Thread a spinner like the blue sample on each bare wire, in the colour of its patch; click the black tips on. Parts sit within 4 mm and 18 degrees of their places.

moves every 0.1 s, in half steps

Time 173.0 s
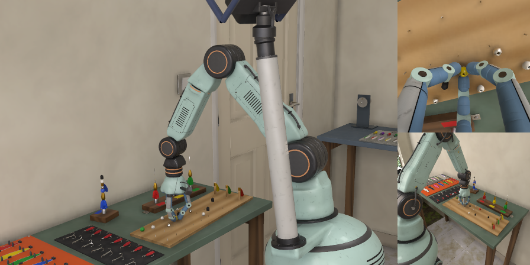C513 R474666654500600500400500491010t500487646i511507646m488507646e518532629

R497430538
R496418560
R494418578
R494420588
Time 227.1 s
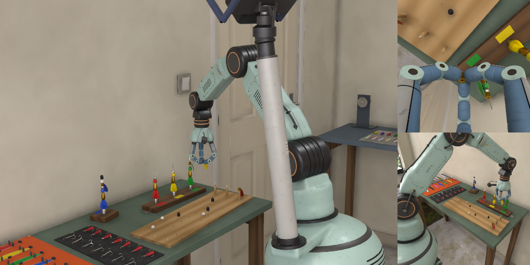C513 R497636718500600500412500548005t500488632i508505631m491506633e535534650

R406442485500572500500
R402468483500576500500
R406490485500572500500
R416502486500566500500
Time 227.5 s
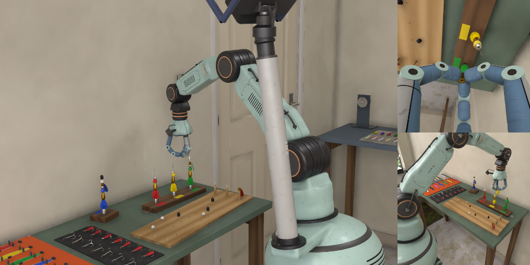C513 R476630714501600501449500586005t500488632i508505631m491506633e527537648

R440510490500548500500
R466516495500528502500
R486514498500512502500m503496497
R496508500
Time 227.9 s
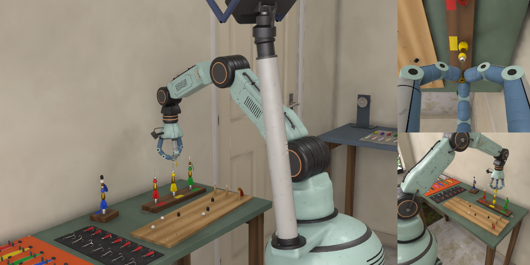C513 R469632713500600500466500594005t500488632i508505631m491505632e522542649

hold
R500500500
hold
R500502500
R502508500
R502512500
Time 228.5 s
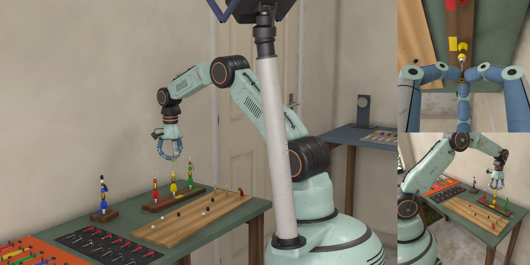C513 R469633713500600500466500594005t500488632i508505631m491505632e522542649

R502512500
R500510500
R500510500
R500520500
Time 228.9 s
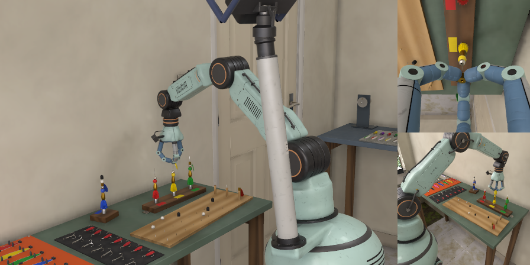C513 R469636713500600500466500594005t500488632i508505631m491505632e522543650

R500534500
R498536500
R498528500i497499499m503496498
R500518500t500502499i499499499m502498499
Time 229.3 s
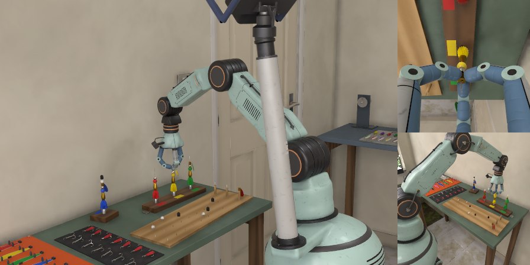C513 R469642713500600500466500594005t500488632i508505631m491505633e521545651

R500508500t500499500i501500500m500501500
Rt500497500i503501500m498501500
Rt500495500i504502500m496502500
Rt500494500i506504500m493504499
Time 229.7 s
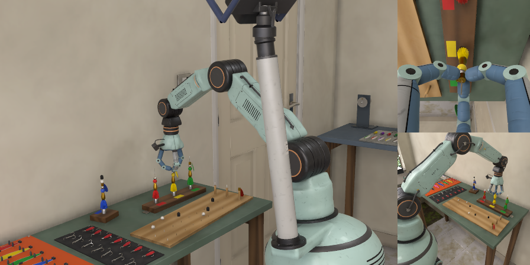C513 R469643713500600500466500594011t500485633i511506632m489506633e521545651

Rt500497500m495503500
Ri504502501m497502500
R500494500i502501501
R500484500
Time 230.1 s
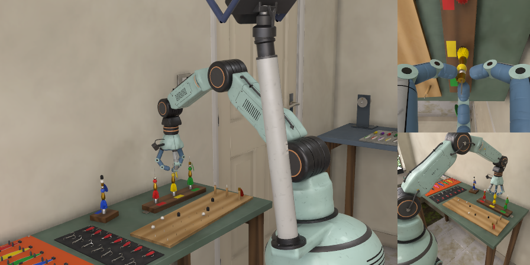C513 R469643713500600500466500594020t500482633i515509632m484509633e521545651

R500464500
R502444500
R518446498500492500500
R540464493498480500500
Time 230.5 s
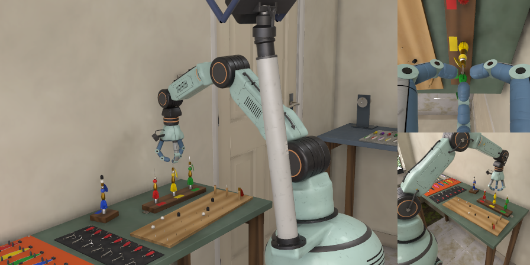C513 R471633713500600501464499593021t500482633i516509632m484509633e523541649

R572482490498466500500
R598494485500454500500
R614502483500444500500
R618510481500442500500
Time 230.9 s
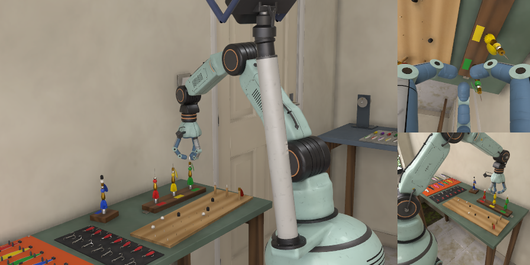C513 R490631710499600500436500577021t500482633i516509632m484509633e534530644

R616528483500444500500
R608548483500448498500
R602564485500448498500
R596570485500452498500
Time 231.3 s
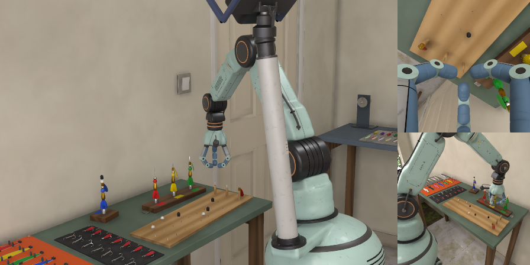C513 R514640706499600500411499545021t500482633i516509632m484509633e542525642

R592572486500454498500
R586568488500456500500
R566552490500468500500
R538530495500482498500
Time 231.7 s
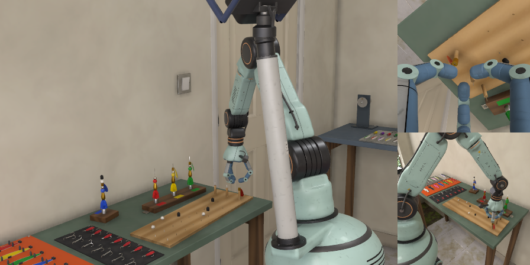C513 R532654704499600500401499517021t500482633i516509632m484509633e547527647

R516514496500490498500
hold
R500500500
hold
hold
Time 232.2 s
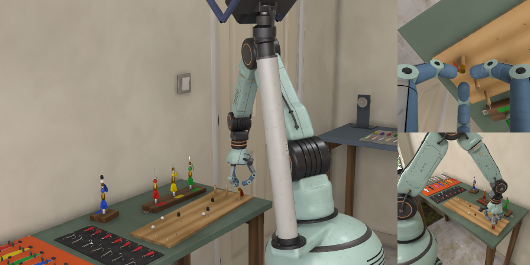C513 R534656703500600500401500512021t500482633i516509632m484509633e547527648

R500504500
R500512500
R500520502
R500524500
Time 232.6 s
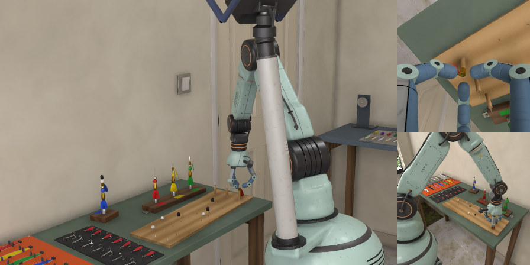C513 R534659703500600500401500512021t500482633i516509632m484509633e546529649

R500520500
R500514500t500503500i498499500m502499500
R500508500t500505500i496498500m504497500
R500504500t500505500i496498500m504497500
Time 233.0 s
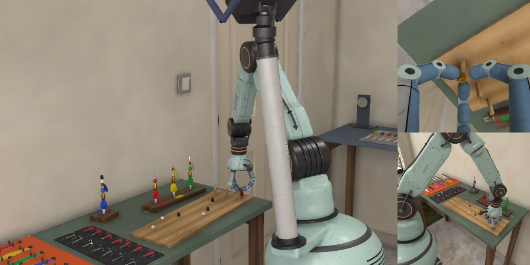C513 R534662703500600500401500512015t500485633i514508633m486508633e546530651

Rt500504500i496498500m505497500
Rt500504500i496498500m505498500
Rt500504500i496497500m505498500
Rt500499500i496497500m500500499
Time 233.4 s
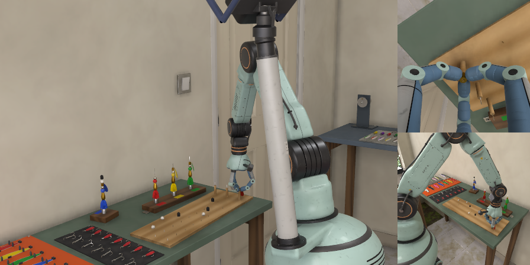C513 R534662703500600500401500512006t500489633i509505633m490506634e546530651

Rt500501499i499500500m501499499
R498496500t500503498i497499498m504497497
R498486500t500504498i497499497m505497497
R492456498500504500500
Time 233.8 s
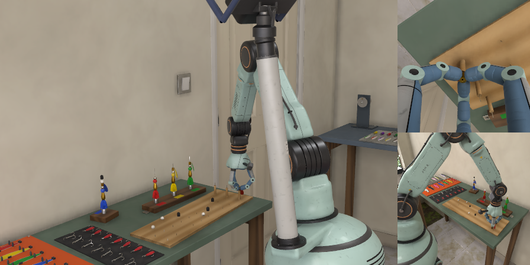C513 R533660703500600500401500513006t500488633i508505632m490506633e546530651

R478424497500508500500
R454408493500518500500i498498498
R430406492500528500500t500504498i497498498
R410414490500534500500m505497497
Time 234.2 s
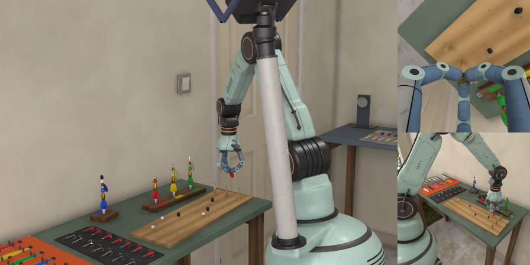C513 R522640702500600500404500528005t500489633i509505632m491506633e546522640

R398424489500540500500
R388444487498544500500m505496497
R380466487498548500500i496498497
R374486485500550500500
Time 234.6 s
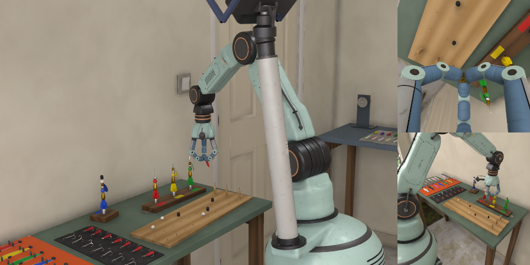C513 R497629699501600500419500559005t500489633i509505632m491506633e540522636

R370496485500552500500
R372500485500550502500
R372502485500550502500
R378504485500550502500
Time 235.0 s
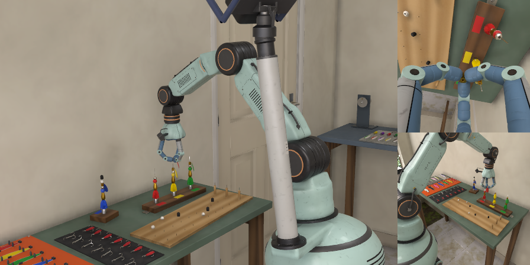C513 R469629696501600500446500584005t500489633i508505632m491506633e527531638

R388506487500546502500
R416512492500534502500
R452518495500518502500
R482516498500508502500
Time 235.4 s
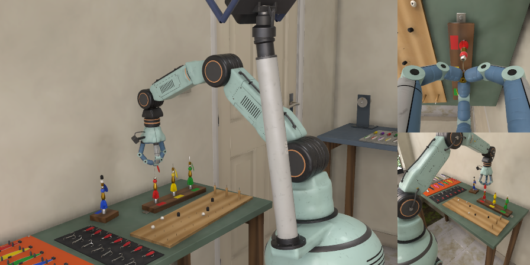C513 R453632694501600500465500594005t500489633i508505632m491506633e516540641

hold
R500502500t500504497i497497498
hold
R500500500
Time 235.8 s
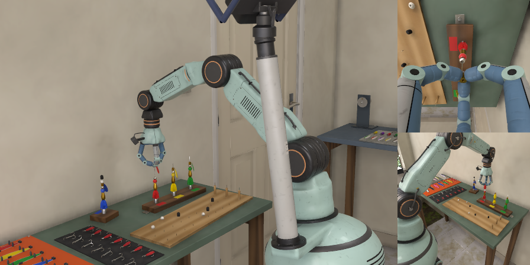C513 R453632694500600500466500594005t500489633i509505632m491506633e516540641

R502502500
R504506500
R502510500
R500512500
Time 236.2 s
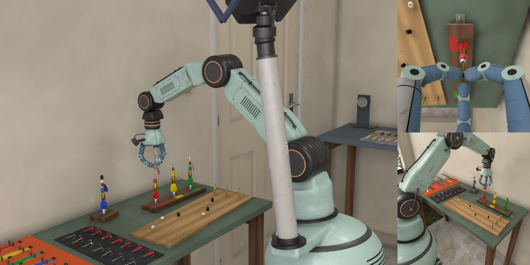C513 R453634694500600500466500594005t500489633i509505632m491506633e516540641

R500510500
R500510500
R500520500
R500534500
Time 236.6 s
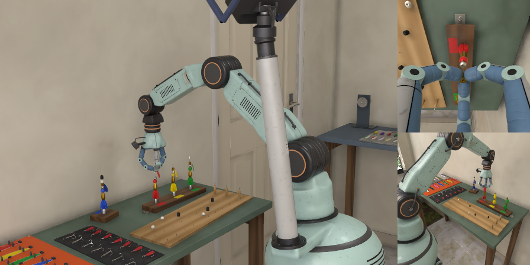C513 R453638694500600500466500594005t500489633i509505632m491506633e515541641

R500536500
R500528500t500503498i497498498m504496497
R500516500t500501499i499499499m502498499
R500508500t500499500i501500500m499500500
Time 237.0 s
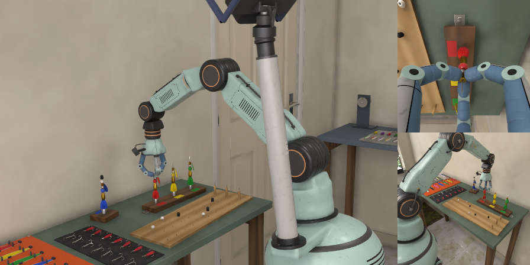C513 R453643694500600500466500594006t500488633i509505632m491506633e514544642

Rt500498500i502501500m498502500
Rt500496500i504502500m496502500
Rt500493500i506504500m493504499
Rt500495499m495503499
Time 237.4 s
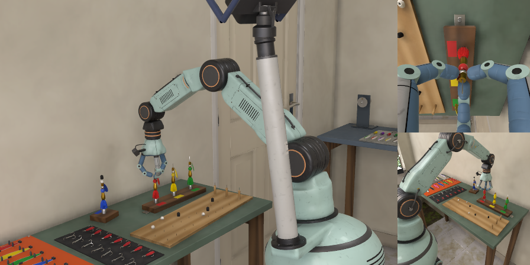C513 R453643694500600500466500594017t500482633i514508632m485509633e514544643

Rt500498500m497501500
R500494500
R500484500
R500466498
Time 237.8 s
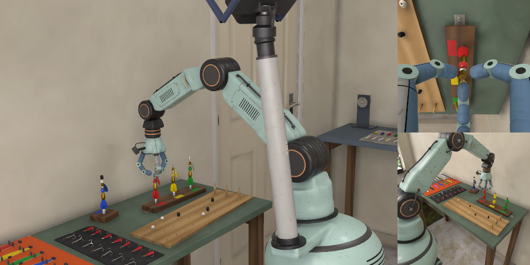C513 R453641694500600500466500594021t500482633i516509632m484509633e514543642

R500444496
R499446480500498500500
R501468452500494500500
R504500422500492498500
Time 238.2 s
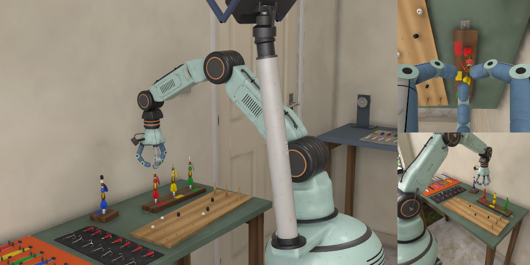C513 R453632687500600500463500593021t500482633i516509632m484509633e517537638

R503530400500490498500
R505556390500488500500
R505570394500488500500
R505578398498490500500
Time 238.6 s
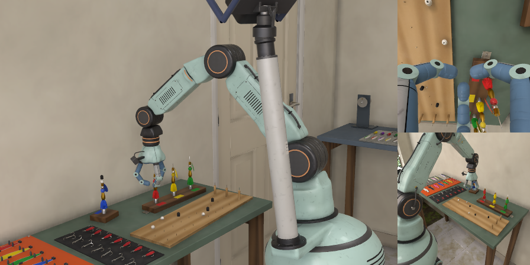C513 R454644664500600501456499590021t500482633i516509632m484509633e517532629

R503578400498490500500
R503578402500490500500
R503576404500490500500
R504562420498492500500
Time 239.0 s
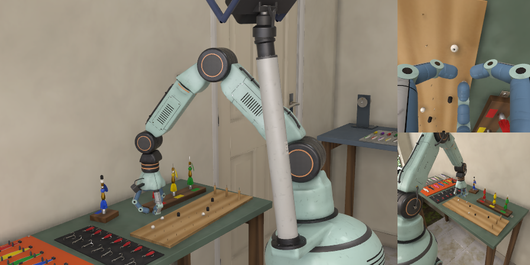C513 R455661643500600501449500586021t500482633i516509632m484509633e512534623

R503540450498494500500
R501518478
R500506492
hold
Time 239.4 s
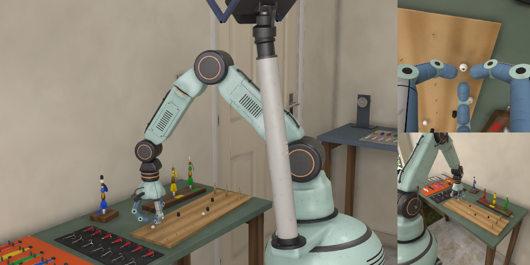C513 R455665638500600500448500585021t500482633i516509632m484509633e509536621

hold
hold
R500508502
R500516502
R500522500
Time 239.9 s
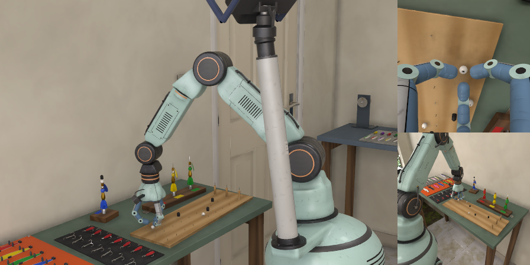C513 R455667638500600500448500585021t500482633i516509632m484509633e508537621

R500524500
R500520500
R498512500t500506500i496498500m505498500
R500508500
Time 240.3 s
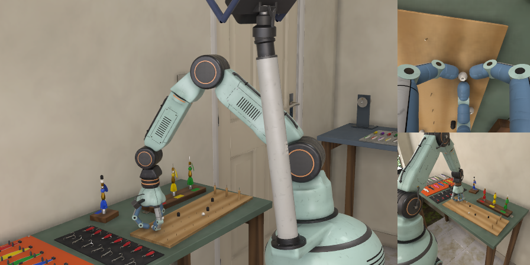C513 R455671638500600500448500585016t500485633i514508633m486508633e506539622

Rt500506500i496498500m505497500
Rt500505500i496497500m505497500
Rt500505500i496497500m504497500
Rt500501499i498499499m502499499
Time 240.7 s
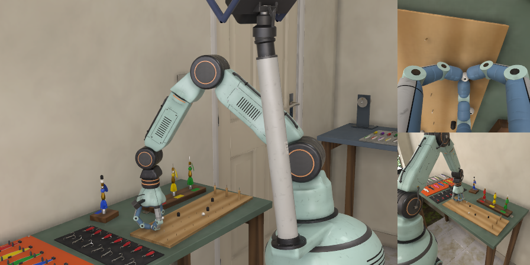C513 R455671638500600500448500585008t500490634i512507634m489506634e506539622

Rt500502497i495498496m504497496
Ri495497495
R500494500i496498496
R500482504i496498497m504499497
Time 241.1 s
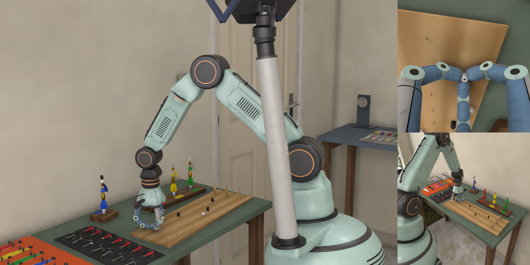C513 R455670638500600500448500585007t500489632i511506632m490505632e506539622

R498458516500496500500
R499434534500494500500i496498498
R498420558500492500500
R498416576500490500500
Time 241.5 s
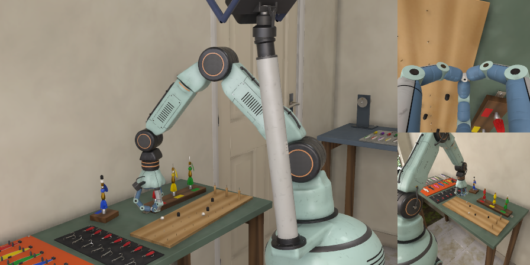C513 R454656647500600500443500582008t500489632i511506632m490506632e512533623

R496420582500488500500
R496422586500488500500
R496422590500486500500
R496426590500486500500
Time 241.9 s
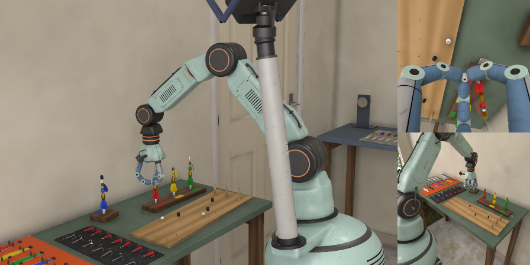C513 R454638666500600500435500576008t500489632i511506632m490506632e518531628

R497436596500486500500
R497452600502486500500
R497476598502486500500
R496494588500488500500
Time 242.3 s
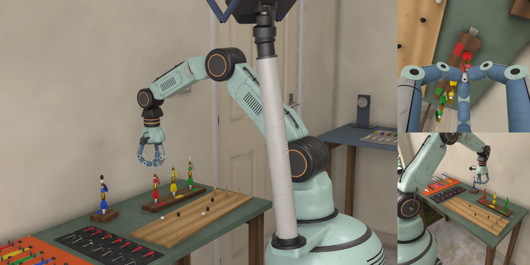C513 R454630688500600500428500569008t500489632i511506632m490506632e518535636

R498510558500492500500
R499516530502496500500
R500512510
hold
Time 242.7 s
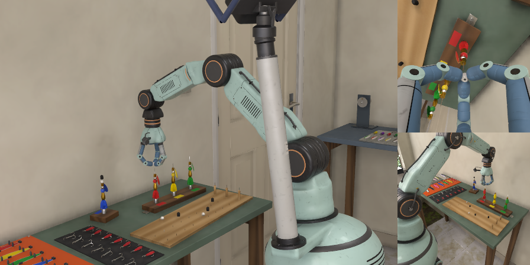C513 R454632694500600500426500567008t500489632i511506632m490506632e516540641

hold
hold
R500504500
R502508500
R502510500
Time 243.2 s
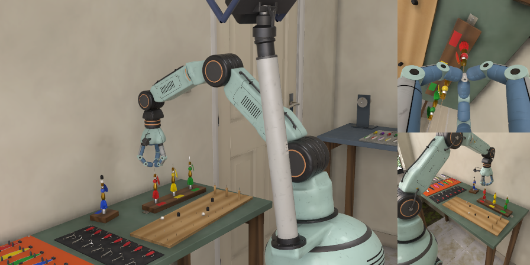C513 R454633694500600500426500567008t500489632i511506632m490506632e516540641

R502510500
R500512500m503498498
R500512500
R500518498
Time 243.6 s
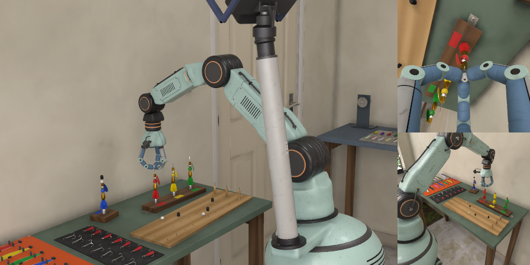C513 R454635694500600500426500567008t500489632i511506632m490506632e516541641

R500522498
R500520500
R500516500t500502499i497498498m502499499
R500510500t500501500i499499500m501500500
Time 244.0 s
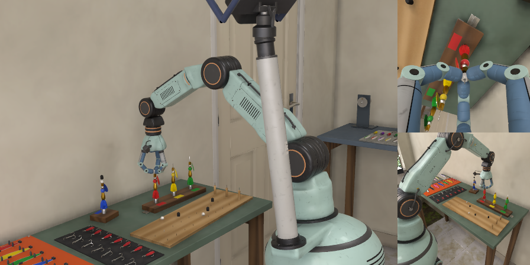C513 R454640693500600500426500567008t500489632i511506632m490506632e515542642

Rt500499500i501501500m499500500
Rt500497500i503502500m497501500
Rt500495499i504503499m496502499
Rt500494500i505503500m495503500
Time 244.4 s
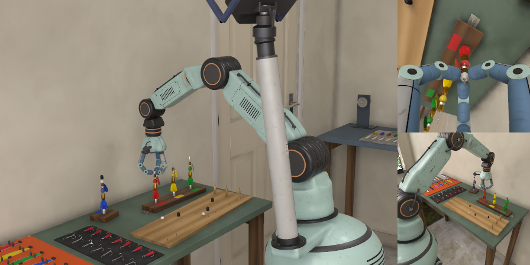C513 R454640693500600500426500567014t500486632i514508632m487507632e515542642

Ri502501500m497502500
hold
R500488500
R500474498
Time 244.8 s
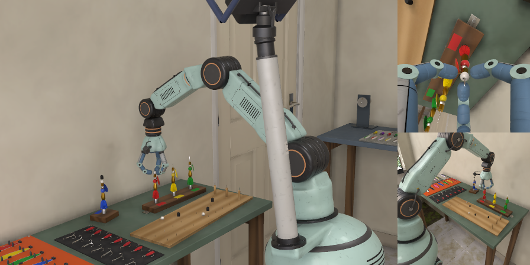C513 R454639693500600500426500567020t500482633i516509632m484509632e515542642

R502452490500498500500
R505442474500494500500
R514474442500490500500
R522518411500486500500
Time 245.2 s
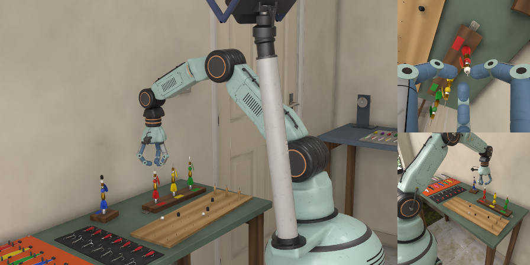C513 R455631687500600500423500564020t500482633i516509632m484509632e519535636

R521554397500484500500
R521576395500484498500
R521588403498484498500
R520592417498486500500
